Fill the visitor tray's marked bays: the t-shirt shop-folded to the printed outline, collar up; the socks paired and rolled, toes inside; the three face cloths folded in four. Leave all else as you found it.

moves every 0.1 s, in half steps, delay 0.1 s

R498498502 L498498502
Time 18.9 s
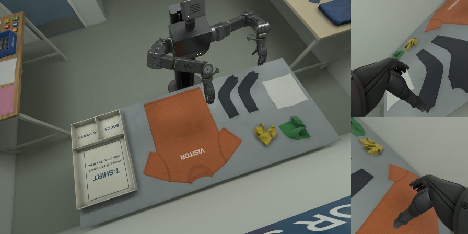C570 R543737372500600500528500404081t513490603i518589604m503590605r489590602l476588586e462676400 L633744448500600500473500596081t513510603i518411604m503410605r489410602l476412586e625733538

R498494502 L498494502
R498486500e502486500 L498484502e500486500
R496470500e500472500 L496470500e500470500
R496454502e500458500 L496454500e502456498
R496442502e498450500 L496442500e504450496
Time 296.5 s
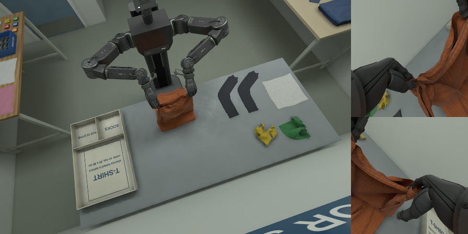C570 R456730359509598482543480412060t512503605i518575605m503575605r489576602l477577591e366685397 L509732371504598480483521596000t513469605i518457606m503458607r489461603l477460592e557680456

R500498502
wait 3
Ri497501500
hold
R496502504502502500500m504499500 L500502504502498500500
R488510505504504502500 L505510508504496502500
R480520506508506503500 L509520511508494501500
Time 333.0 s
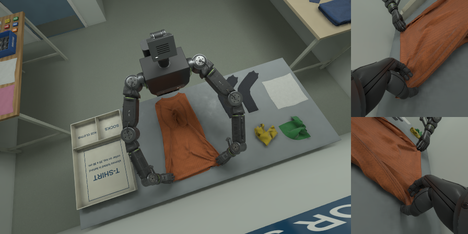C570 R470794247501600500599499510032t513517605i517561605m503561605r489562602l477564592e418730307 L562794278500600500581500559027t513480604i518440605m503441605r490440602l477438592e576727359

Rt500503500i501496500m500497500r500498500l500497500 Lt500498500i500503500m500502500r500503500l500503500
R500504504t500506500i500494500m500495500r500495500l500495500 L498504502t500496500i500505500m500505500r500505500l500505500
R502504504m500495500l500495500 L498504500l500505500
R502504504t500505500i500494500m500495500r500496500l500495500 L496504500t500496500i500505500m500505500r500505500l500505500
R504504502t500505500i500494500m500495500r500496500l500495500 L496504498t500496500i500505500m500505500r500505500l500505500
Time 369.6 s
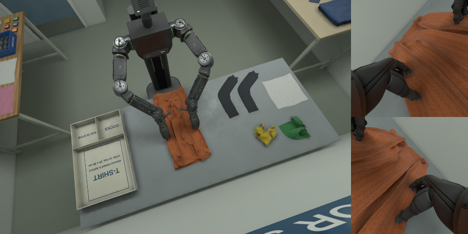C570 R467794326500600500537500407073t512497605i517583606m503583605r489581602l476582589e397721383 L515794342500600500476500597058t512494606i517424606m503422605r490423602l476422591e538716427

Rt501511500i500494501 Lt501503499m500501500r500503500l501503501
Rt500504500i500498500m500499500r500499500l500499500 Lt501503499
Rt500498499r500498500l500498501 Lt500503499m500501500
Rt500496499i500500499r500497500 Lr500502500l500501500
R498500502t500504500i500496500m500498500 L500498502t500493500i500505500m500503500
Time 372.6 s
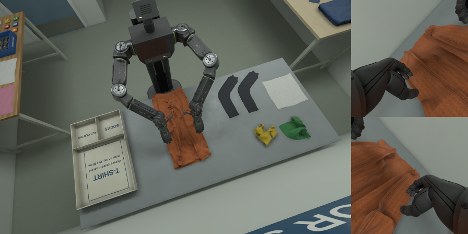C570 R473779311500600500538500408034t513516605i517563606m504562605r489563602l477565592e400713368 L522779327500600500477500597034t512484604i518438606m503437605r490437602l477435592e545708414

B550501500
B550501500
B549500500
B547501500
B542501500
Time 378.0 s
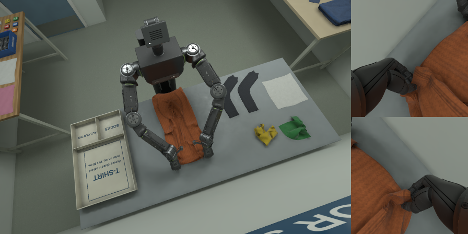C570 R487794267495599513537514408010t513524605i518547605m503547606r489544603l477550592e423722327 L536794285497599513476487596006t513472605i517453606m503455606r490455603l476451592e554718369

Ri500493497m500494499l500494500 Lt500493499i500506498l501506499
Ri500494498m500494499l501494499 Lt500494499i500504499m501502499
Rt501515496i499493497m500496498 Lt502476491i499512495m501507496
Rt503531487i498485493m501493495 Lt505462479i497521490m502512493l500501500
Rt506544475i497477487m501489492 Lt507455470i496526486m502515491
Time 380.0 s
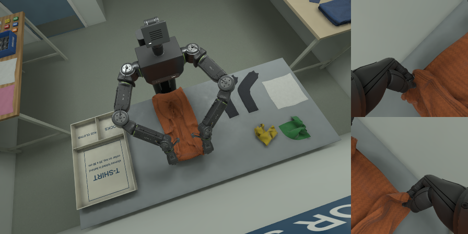C570 R484777273502600495537495407001t513528604i518542606m503541606r489539603l477539591e407711326 L534777289501600495476505597000t513468605i518457606m503461606r490462602l477460592e564706375

R493444527485500493500 L491444529486500497500e522470522
R491446529487500493500 L491446529486500497500
R491446531487500493500e470478503 L491446531486500497500
R489446531487500495500e472478505 L491446533485500495500
R489446533485500495500e475480507 L489446533487500495500
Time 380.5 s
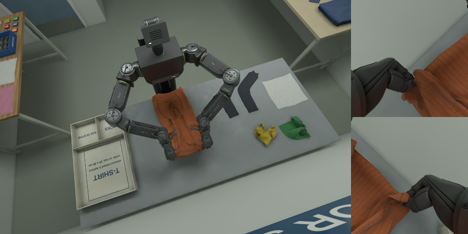C570 R482765278507598484536482409001t513528604i518542606m503541606r489539603l477539591e399707327 L533765294504598483476518595000t513468605i518457606m503461606r490462602l477460592e570699381

R489446535485500495500e477484506 L489446533486500497500
R487450535487500495500e473482509 L487450535486500497500
R487452535487500495500 L490452537486500497500
R488454537487500495500 L488454539487500495500e514484521
R488454539487500495500 L488454539488500497500
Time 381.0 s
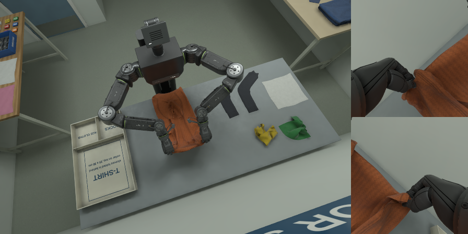C570 R480753285511596473535471411001t513528604i518542606m503541607r489539603l477539591e393703329 L530753301507596472477529593000t513468605i518457606m503461606r490462602l477460592e574696387

R488456541487500495500 L486456542488500497500
R486458544487500495500 L486458544488500497500
R486460544487500495500 L486460544488500497500
R486464544489500495500 L486464544490500497500
R488468539492500497500 L488470539490500497500
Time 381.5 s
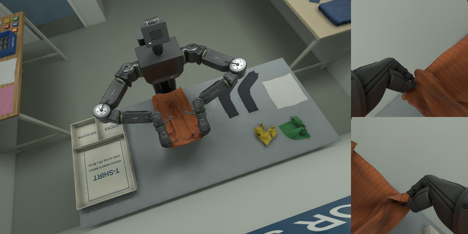C570 R477744294514592464534461414001t513529604i518542606m503542607r489539603l477539591e387700331 L528744310509592463478538590000t513468605i518457606m503461606r490462602l477460592e578693392

R491474533494500497500 L491474533492500497500e505488512
R492482525494500499500 L492482525494500499500
R495490515 L495490515
hold
hold
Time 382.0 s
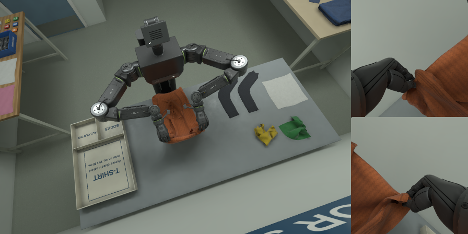C570 R475739300516590459533456417001t513529604i518543606m503542607r489539603l477539591e385699332 L526739316510590457478544587000t513468605i518457606m503461606r490462602l477460592e579691394

hold
hold
hold
R500498504
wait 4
B498500500
B491500500
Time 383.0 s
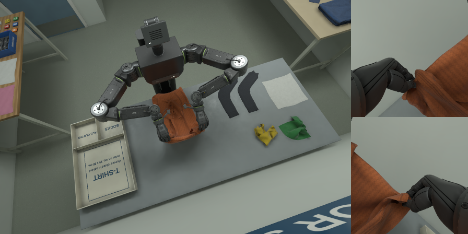C570 R475738300516590459533456417001t513529604i518543606m503542607r489539603l477539591e385699332 L526739316510590457478544587000t513468605i518457606m503461606r490462602l477460592e579691394

B479500500
B466500500
B455500500
B447500500
B440500500
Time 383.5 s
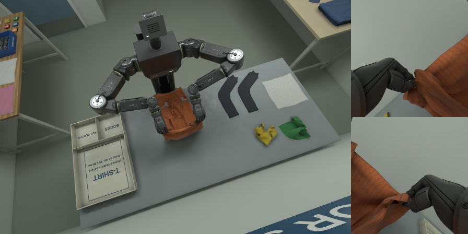C570 R470738315516590459533456417001t513529604i518543606m503542607r489539603l477539591e381698344 L521738332510590457478544587000t513468605i518457606m503461606r490462602l477460592e575691407

B436500500
B435500500
B436500500
B439500500
B445500500
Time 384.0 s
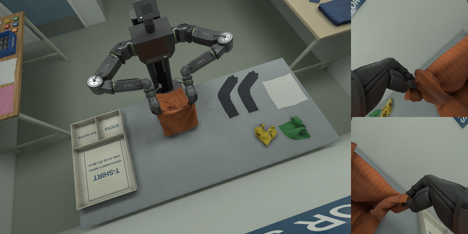C570 R460738348516590459533456417001t513529604i518543606m503542607r489539603l477539591e370699376 L510738364510590457478544587000t513468605i518457606m503461606r490462602l477460592e565691439

B454500500
B464500500
B476500500
B488500500
hold
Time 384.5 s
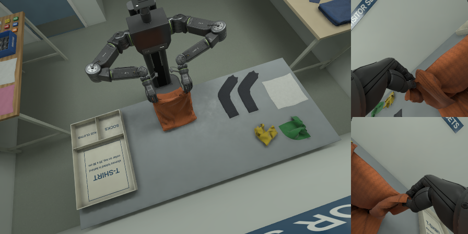C570 R454738367516590459533456417001t513529604i518543606m503542607r489539603l477539591e364699398 L504738383510590457478544587000t513468605i518457606m503461606r490462602l477460592e558691460

hold
hold
hold
L497494508
hold
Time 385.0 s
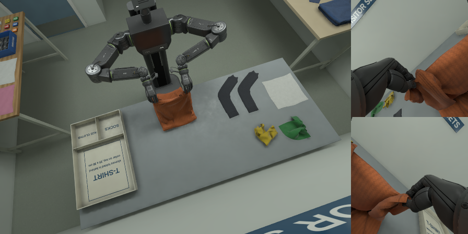C570 R454738367516590459533456417001t513529604i518543606m503542607r489539603l477539591e363699398 L504739383510590458478544587000t513468605i518457606m503461606r490462602l477460592e558691461

hold
hold
hold
hold
hold
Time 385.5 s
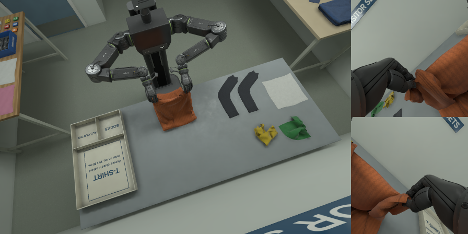C570 R454739367516590459533456417001t513529604i518543606m503542607r489539603l477539591e363699398 L504739383510590458478544587000t513468605i518457606m503461606r490462602l477460592e557691461

hold
hold
R500498500 L500498500 B499500500
R502498496 L502498498 B498500500
R501498494 L501498494 B496500500
R503498492 L503498492 B495500500
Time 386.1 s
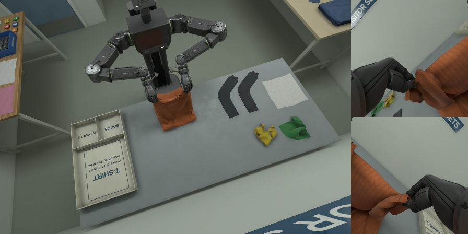C570 R454738367516590459533456417001t513529604i518543606m503542607r489539603l477539591e363699399 L504739383510590458478544587000t513468605i518457606m503461606r490462602l477460592e557691461

R503498490 L503498490 B493500500
R505498487 L505498487 B492500500
R504498483 L504498483 B491500500
R506498481 L506498481 B491500500
R506498477 L506500477 B489500500
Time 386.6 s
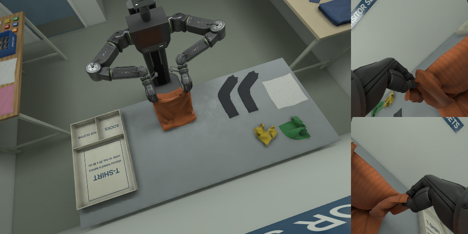C570 R454738367516590459534456417001t513529604i518543606m503542607r489539603l477539591e363699402 L504738383510590458478544587000t513468605i518457606m503461606r490462602l477460592e556691464

R508498475 L508498475 B488500500
R508498475 L508498475 B487500500
R510498475 L509496473 B487500500
R509500471 L509498471e491496489 B486500500
R511500467e516496494 L511498469 B485500500
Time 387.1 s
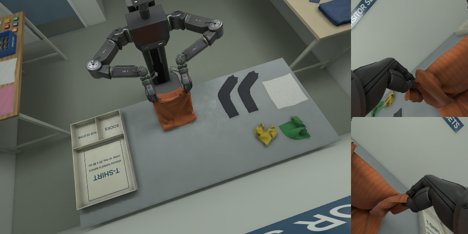C570 R453738367516590459534456417001t513529604i518543606m503542607r489539603l477539591e363699407 L504739384510590458478544587000t513468605i518457606m503461606r490462602l477460592e553692468

R511498467 L511498467 B484500500
R511496467 L511498467 B484500500
R511496467 L511498467 B483500500
R511498465 L513498465 B483500500
R511498465 L513498465 B483500500
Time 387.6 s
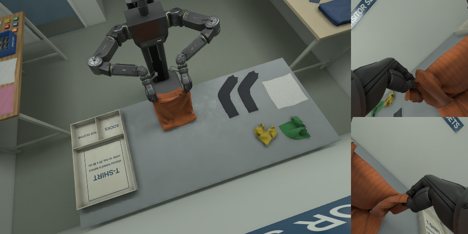C570 R454738368516590459534456417001t513529604i518543606m503542607r489539603l477539591e363699414 L504738384510590458478544587000t513468605i518457606m503461606r490462602l477460592e548691474

R511498465 L513498465 B483500500
R510500463 L510498463 B482500500
R512498463 L510498463 B483500500
R513498465e523498494 L511498465e484500481 B483500500
R511498465e525498493 L513498465 B483500500
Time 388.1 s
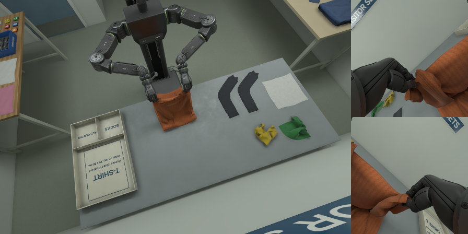C570 R453739368516590459533456416001t513529604i518543606m503542607r489539603l477539591e364700422 L503739384510590458478543587000t513468605i518457606m503461606r490462602l477460592e543692479

R511498465e525500493 L511498465 B483500500
R509496467e525502493 L511496469 B484500500
R511498469e525504493 L509498469 B485500500
R511498469e522500496 L511498469 B486500500
R509498471 L509500469 B486500500
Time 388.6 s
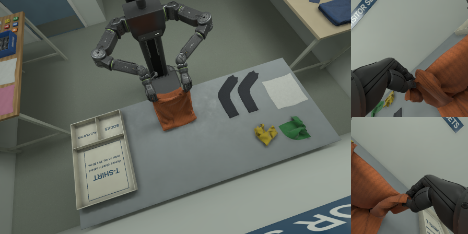C570 R453738368516590459533456416001t513529604i518543606m503542607r489539603l477539591e366699429 L503738384510590458478544587000t513468605i518457606m503461606r490462602l477460592e537692484

R507498473 L509500473 B487500500
R508498475 L508498477 B488500500
R508498477 L508496479 B489500500
R508498477 L506498477 B490500500
R506498481 L506498481 B491500500
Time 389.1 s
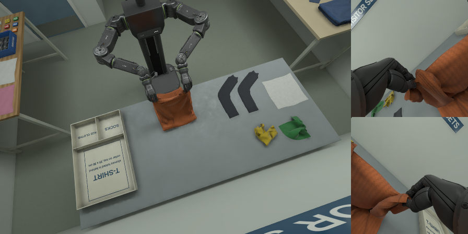C570 R453738368516590459534456417001t513529604i518543606m503542607r489539603l477539591e368700434 L503739384510590458478544587000t513468605i518457606m503461606r490462602l477460592e532693488

R504498483 L504498483 B492500500
R503498488 L503498488 B493500500
R503498492 L503498490 B494500500
R503498494 L503498492 B496500500
R502498496 B497500500
